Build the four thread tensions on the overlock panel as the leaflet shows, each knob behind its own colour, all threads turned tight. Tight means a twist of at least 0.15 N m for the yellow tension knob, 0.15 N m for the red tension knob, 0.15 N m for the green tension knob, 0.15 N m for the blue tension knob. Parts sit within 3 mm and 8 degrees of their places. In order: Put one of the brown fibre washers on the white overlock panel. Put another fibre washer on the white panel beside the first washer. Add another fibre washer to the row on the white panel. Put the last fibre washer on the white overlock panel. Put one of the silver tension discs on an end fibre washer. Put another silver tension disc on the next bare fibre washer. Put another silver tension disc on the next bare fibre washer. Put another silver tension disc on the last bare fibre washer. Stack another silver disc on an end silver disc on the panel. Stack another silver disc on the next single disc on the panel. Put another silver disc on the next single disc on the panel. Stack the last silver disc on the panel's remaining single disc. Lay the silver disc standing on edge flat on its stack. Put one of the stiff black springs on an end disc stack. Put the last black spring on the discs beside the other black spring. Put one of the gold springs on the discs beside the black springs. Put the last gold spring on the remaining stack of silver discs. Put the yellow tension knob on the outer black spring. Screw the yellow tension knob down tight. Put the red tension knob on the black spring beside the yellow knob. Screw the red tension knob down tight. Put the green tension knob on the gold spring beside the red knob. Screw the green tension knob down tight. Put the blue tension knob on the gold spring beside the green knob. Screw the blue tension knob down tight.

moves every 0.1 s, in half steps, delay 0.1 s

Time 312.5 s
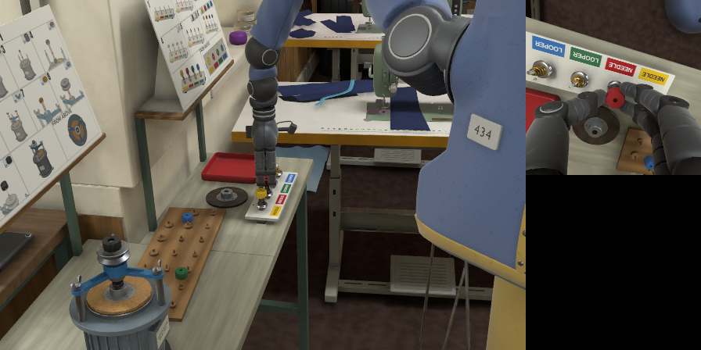C526 R492716682500600500480500402017t500479676i515518678m485519677e540529677

R500496500500598500500
R501496499501598501500
R500496500503596500500
R499496499500596500500e531530520
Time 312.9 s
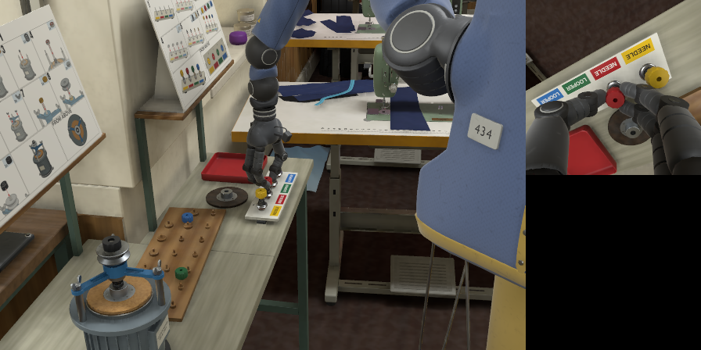C526 R493716682500600500424499435017t500479676i515518678m485520677e546532681

R499496499500596500500
R500496500501598499500
R500496500503598500500
R500496500501578501500e527530516
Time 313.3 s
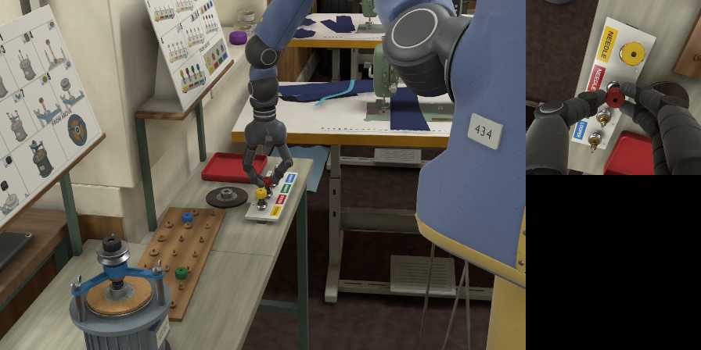C526 R493716681500600499400500504017t500479676i515518678m485519677e554537684

R501496501500538500500
R501496501501510499500
hold
hold
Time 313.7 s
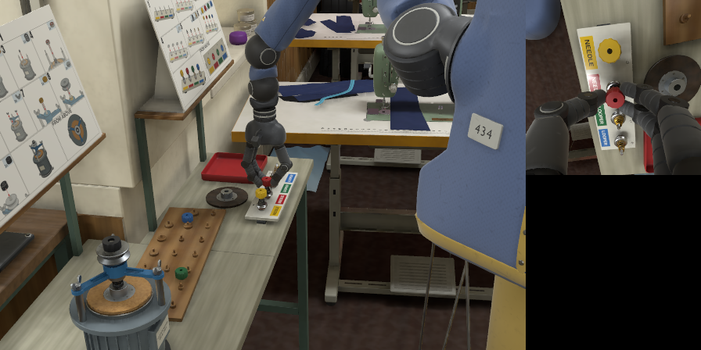C526 R492716681500600500408500539017t500479676i515518678m485519677e558540686

R501496501500498500500t500513495i500490496m500490496
R501496501500494500500t500501500i500499500m500499500
R501496501500482500500t500499500i500501500m500501500
R501498501500466500500t500498500i500502500m500502500
